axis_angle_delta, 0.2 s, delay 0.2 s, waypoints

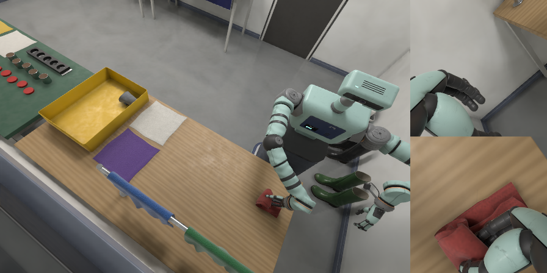R 556 -97 851, -3 -86 -51, 3 51 -86, 14, tips 12 23 105, 18 50 106, 3 50 105. L 493 270 972, 0 -1 -100, -100 0 0, 40, tips 13 -13 104, 18 -66 105, 3 -66 105. Base. Camera 968 -366 1832, -50 -17 -85, -46 88 10

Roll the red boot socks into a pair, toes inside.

right position: 0.1 1.2 -0.1; rotation: -0.98 0.06 0.19 12.6; gripper: 1.0; thumb: 0.0 0.3 -0.1; index: 0.0 -0.1 0.0; middle: 0.0 -0.1 0.0
left position: 0.0 0.0 0.0; gripper: 4.0; thumb: 0.0 0.1 0.0; index: 0.0 0.0 0.0; middle: 0.0 0.0 0.0
base: 0.0 0.0 0.0
